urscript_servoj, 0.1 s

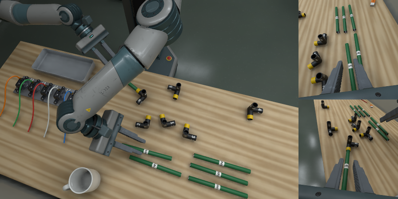R joints 63 28 -88 127 -147 53 41, 497 111 86, 32 71 -62, 91 -41 0, 27. L joints 88 13 -109 50 70 -98 -52, 778 311 87, -2 64 -77, 100 1 -1, 30. Torso joints 744. Camera 858 419 737, -36 -18 -91, -31 95 -7
servoj([1.0964, 0.4831, -1.5331, 2.2105, -2.5621, 0.9267, 0.7134]) # right
rq_move(202) # right
servoj([1.5283, 0.2308, -1.9110, 0.8661, 1.2264, -1.7106, -0.9031]) # left
rq_move(196) # left
set_torso([0.744])

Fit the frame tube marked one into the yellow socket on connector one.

servoj([1.5197, 0.2076, -1.9112, 0.8112, 1.2218, -1.7121, -0.8966]) # left
